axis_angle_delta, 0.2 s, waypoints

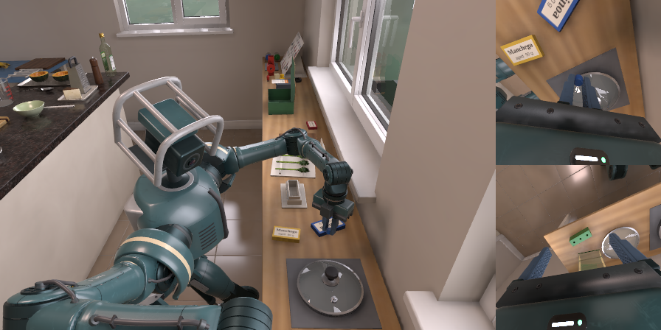R 339 -466 277, 0 0 -100, 0 100 0, 110. L 458 113 127, -1 0 -100, 87 -48 -1, 16. Base. Camera 404 -679 859, -20 82 -54, 98 22 -4

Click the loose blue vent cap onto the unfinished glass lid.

right position: 0.0 0.0 0.0
left position: 0.8 -5.4 0.1; rotation: -0.71 -0.71 0.02 0.3; gripper: 0.7
base: 0.0 0.0 0.0
